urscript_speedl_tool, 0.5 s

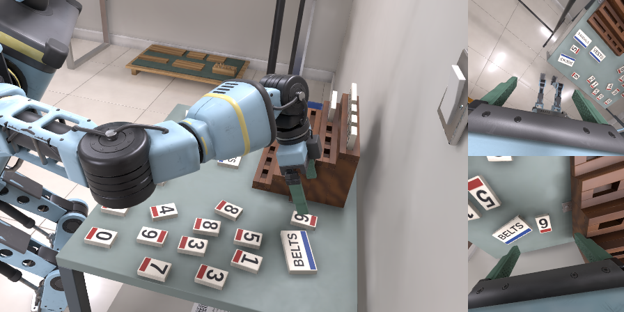R 187 507 620, 36 92 -12, 29 1 96, 109. L -115 210 1113, 0 100 0, 21 0 -98, 110. Base. Camera 594, 5 58 82, 100 -8 0

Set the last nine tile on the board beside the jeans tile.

speedl(in_tool([0.002, 0.001, 0.008, 0.00, 0.00, 0.04]), a=5) # right
rq_move(3) # right
speedl(in_tool([0.000, 0.000, 0.000, 0.00, 0.00, 0.00]), a=5) # left
rq_move(0) # left
set_base([0.000, 0.000, 0.000])
